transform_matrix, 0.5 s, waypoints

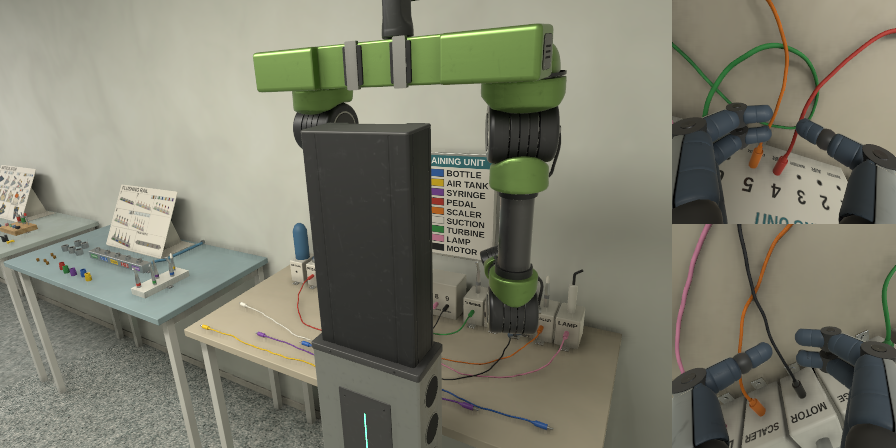R 393 -133 65, 6 16 -99, 30 94 17, 21, tips 0 -20 130, 12 19 131, -12 19 130. L 406 240 65, 0 0 -100, -30 95 0, 22, tips 0 20 129, 12 -19 131, -12 -19 131. Base. Camera -838 -434 866, 77 54 -33, 55 -83 -8
right matrix: -0.952 0.299 0.062 0.393 0.305 0.939 0.159 -0.133 -0.010 0.170 -0.985 0.065; gripper: 0.021; thumb: 0.000 -0.020 0.130; index: 0.012 0.019 0.131; middle: -0.012 0.019 0.130
left matrix: -0.954 -0.299 0.000 0.406 -0.299 0.954 -0.004 0.240 0.002 -0.004 -1.000 0.065; gripper: 0.022; thumb: 0.000 0.020 0.129; index: 0.012 -0.019 0.131; middle: -0.012 -0.019 0.131
base: 0.000 0.000 0.000

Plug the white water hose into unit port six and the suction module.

right matrix: -0.694 0.698 0.178 0.309 0.720 0.673 0.166 -0.119 -0.004 0.244 -0.970 0.056; gripper: 0.022; thumb: 0.000 -0.020 0.129
left matrix: -0.693 -0.721 -0.010 0.339 -0.721 0.693 0.001 0.432 0.006 0.007 -1.000 0.056; thumb: 0.000 0.020 0.130
